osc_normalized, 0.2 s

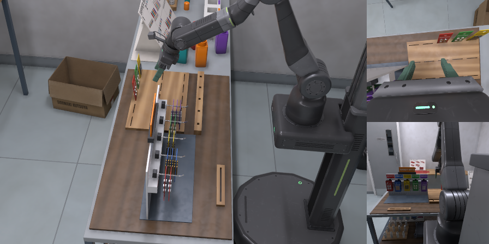R 659 -40 220, 40 1 -92, 2 -100 0, 68. Base. Camera 491 1485 1375, 3 -73 -68, -100 -7 4

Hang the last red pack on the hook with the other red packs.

[0.189, -0.190, -0.153, 0.000, 0.000, 0.000, -0.24, 0.000, 0.000, 0.000]
